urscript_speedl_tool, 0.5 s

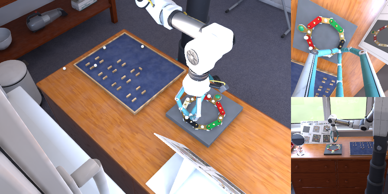R 140 764 539, 0 100 1, -76 0 -65, 8, tips 0 -10 199, 9 6 199, -9 6 199. Base. Camera 837, -2 78 63, 100 3 0

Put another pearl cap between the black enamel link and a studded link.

speedl(in_tool([0.021, 0.001, 0.021, 0.00, 0.00, 0.00]), a=5)
rq_move(255)
set_thumb([0.000, 0.000, 0.000])
set_index([0.000, 0.000, 0.000])
set_middle([0.000, 0.000, 0.000])
set_base([0.000, 0.000, 0.000])
